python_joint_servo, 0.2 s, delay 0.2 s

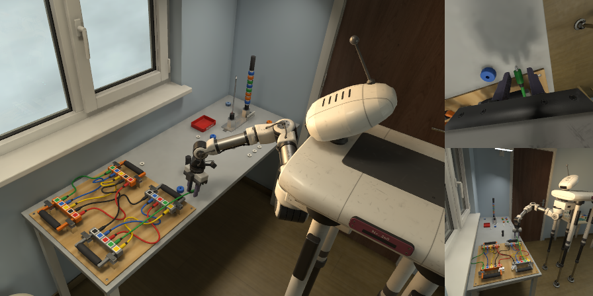R joints 63 100 -108 106 -78 62 137, 721 -70 50, 3 18 -98, -99 17 0, 34. Torso joints 580. Base. Camera 9 823 1155, 43 -68 -60, -81 -58 7
arm.servo_j([1.094, 1.743, -1.893, 1.842, -1.353, 1.083, 2.391])
arm.gripper.move(0.034)
torso.move(0.580)
base.move(0.000, 0.000, 0.000)

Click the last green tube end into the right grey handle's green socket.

arm.servo_j([1.096, 1.745, -1.892, 1.844, -1.354, 1.082, 2.393])
arm.gripper.move(0.000)
